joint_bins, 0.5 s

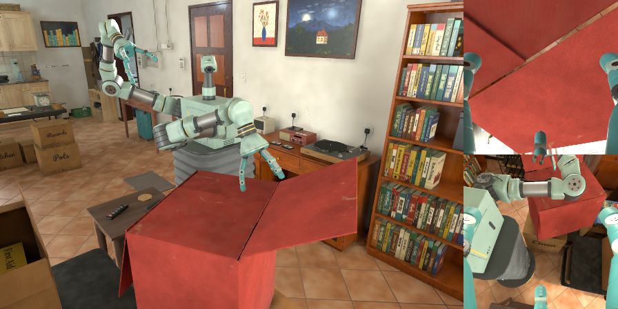R joints 111 29 -34 87 -92 127 -111, 333 -82 1558, -13 76 -63, 92 -14 -37, 142, tips 0 -82 147, 71 41 147, -71 41 147. L joints 93 2 63 125 56 102 40, 248 589 1246, -6 50 -86, -94 -32 -12, 142, tips 0 82 147, 71 -41 147, -71 -41 146. Torso joints 488. Camera 927 1199 1672, -61 -70 -35, -75 66 -1

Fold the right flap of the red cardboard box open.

128 128 128 128 128 128 128 255 128 128 128 128 128 128 128 128 128 114 118 131 142 137 121 113 255 128 128 128 128 128 128 128 128 128 128
